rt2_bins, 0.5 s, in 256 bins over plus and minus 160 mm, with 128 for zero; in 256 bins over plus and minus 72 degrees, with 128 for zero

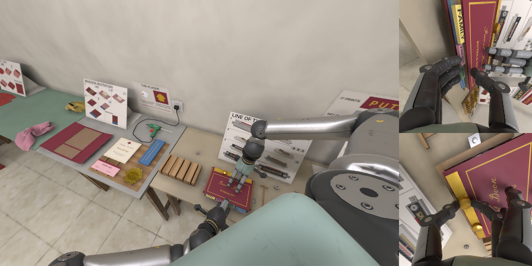R 336 -375 77, -2 5 -100, -41 91 5, 18, tips 0 -19 144, 23 80 145, 0 17 146, -23 79 145. L 258 -231 67, 37 -72 -58, 26 -52 81, 16, tips 0 18 144, 23 -16 146, 0 -16 147, -23 -16 146. Base. Head -26 46. Camera 125 -38 756, 62 -30 -72, -44 -90 0

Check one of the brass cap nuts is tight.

0 129 129 143 128 127 133 211 128 110 134 128 129 128 128 154 140 128 128 128 128 128 128 128 128 128 222 128 128 128 128 128 128 128 128 128 128 128 128 128 128 128 128 128
